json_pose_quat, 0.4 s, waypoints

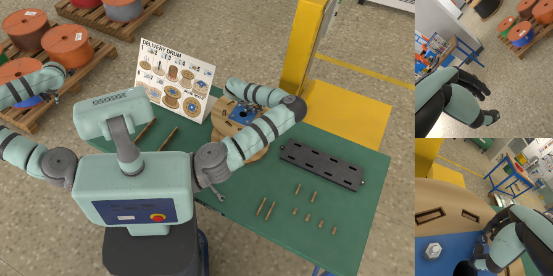R 433 -422 195, 0 -1 -100, 17 -99 1, 12, tips 14 22 90, 14 57 91, 6 37 62. L 398 377 348, 0 0 -100, -41 -91 0, 27, tips 13 -20 104, 18 -59 105, 3 -59 105. Base. Camera -466 -208 1289, 57 -1 -82, -3 -100 -1
{"right": {"position": [0.433, -0.422, 0.195], "rotation": [0.004, 0.996, 0.085, -0.002], "gripper": 0.012, "thumb": [0.014, 0.022, 0.090], "index": [0.014, 0.057, 0.091], "middle": [0.006, 0.037, 0.062]}, "left": {"position": [0.398, 0.377, 0.348], "rotation": [0.000, 0.978, -0.209, 0.002], "gripper": 0.027, "thumb": [0.013, -0.020, 0.104], "index": [0.018, -0.059, 0.105], "middle": [0.003, -0.059, 0.105]}, "base": [0.000, 0.000, 0.000]}

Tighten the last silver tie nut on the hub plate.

{"right": {"position": [0.434, -0.424, 0.195], "rotation": [-0.002, 0.856, 0.517, 0.001], "gripper": 0.009, "thumb": [0.014, 0.023, 0.090], "index": [0.014, 0.056, 0.091]}, "left": {"position": [0.398, 0.376, 0.348]}}
